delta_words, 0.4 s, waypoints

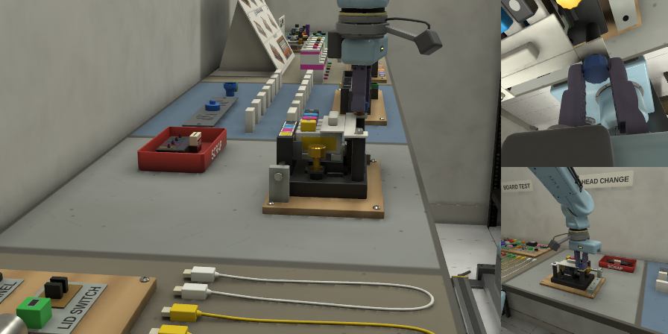R 146 183 972, 0 100 0, 35 0 94, 20. Base. Camera 1141, 0 27 96, 100 1 0

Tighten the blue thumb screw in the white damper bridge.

R left 7 away 4 cw 47 close 9 B500500500
